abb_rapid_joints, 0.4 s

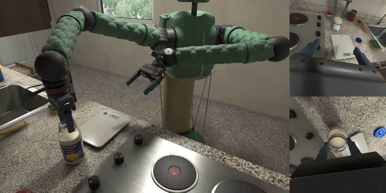R joints -45 121 31 70 -64 80 -123, 808 -758 154, 1 0 -100, -86 -51 -1, 56. L joints 96 -3 -92 100 -144 47 -110, 637 -489 185, 46 -78 -42, -86 -50 0, 110. Torso joints 667. Camera 1392 -593 556, -86 16 -48, 19 98 -2
T_ROB_R: MoveAbsJ [-45.2,120.6,31.5,70.4,-64.0,80.4,-122.7], vmax, fine, tool0;
T_ROB_R: g_MoveTo 56.1;
T_ROB_L: MoveAbsJ [95.7,-3.0,-91.9,100.2,-144.1,46.7,-110.2], vmax, fine, tool0;
T_ROB_L: g_MoveTo 110.0;
Set_torso [667.2];

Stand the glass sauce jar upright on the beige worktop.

T_ROB_R: MoveAbsJ [-45.3,120.6,31.5,70.3,-63.9,80.3,-122.8], vmax, fine, tool0;
T_ROB_R: g_MoveTo 82.6;
T_ROB_L: MoveAbsJ [95.7,-3.1,-91.9,100.1,-144.1,46.7,-110.2], vmax, fine, tool0;
